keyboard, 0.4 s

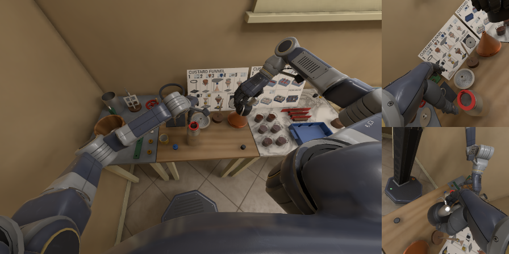R 255 442 412, 0 100 0, -88 0 -47, 58, tips 15 11 125, 21 84 126, 4 83 125, -13 73 122, -28 76 109. L 10 511 420, 5 99 11, -33 12 -94, 96, tips 15 12 123, 21 -106 124, 4 -106 126, -13 -106 121, -28 -102 103. Base. Head -13 57. Camera 767, 0 84 55, 100 0 0

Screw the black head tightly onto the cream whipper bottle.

R> x15 L> a39 f6 s10 k4 q1 l12
